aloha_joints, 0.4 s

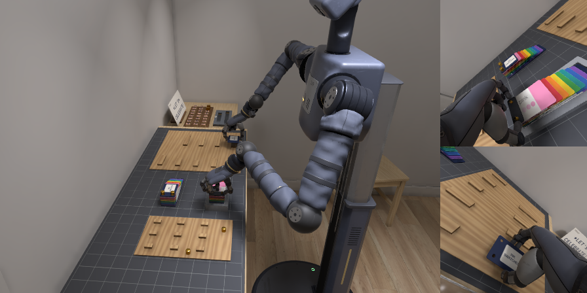R joints 68 90 -119 115 2 -26 90, 368 -435 58, 0 0 -100, 100 -4 0, 55, tips 15 11 124, 23 81 125, 6 80 126, -10 41 61, -22 40 55. L joints 19 27 -56 117 0 -83 57, 433 72 72, 0 0 -100, -100 6 0, 33, tips 15 -14 110, 15 -79 110, 6 -44 68, -10 -41 61, -22 -40 55. Torso joints 875. Base. Camera 390 1066 802, 3 -88 -47, -100 -3 0
[0.329, 0.466, -0.973, 2.036, 0.003, -1.450, 0.996, 0.34, 0.015, -0.014, 0.110, 0.015, -0.079, 0.110, 0.006, -0.044, 0.068, -0.010, -0.041, 0.061, -0.022, -0.040, 0.055, 1.179, 1.574, -2.081, 2.000, 0.042, -0.451, 1.564, 0.57, 0.015, 0.011, 0.124, 0.023, 0.081, 0.125, 0.006, 0.080, 0.126, -0.010, 0.041, 0.061, -0.022, 0.040, 0.055, 0.875, 0.000, 0.000, 0.000]

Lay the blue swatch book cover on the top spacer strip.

[0.327, 0.465, -0.974, 2.031, 0.000, -1.445, 0.996, 0.19, 0.015, -0.016, 0.109, 0.016, -0.076, 0.109, 0.006, -0.044, 0.068, -0.010, -0.040, 0.061, -0.021, -0.040, 0.055, 1.179, 1.575, -2.081, 2.002, 0.042, -0.452, 1.564, 0.42, 0.015, 0.016, 0.124, 0.023, 0.081, 0.125, 0.006, 0.077, 0.125, -0.010, 0.040, 0.061, -0.021, 0.040, 0.055, 0.876, 0.000, 0.000, 0.000]
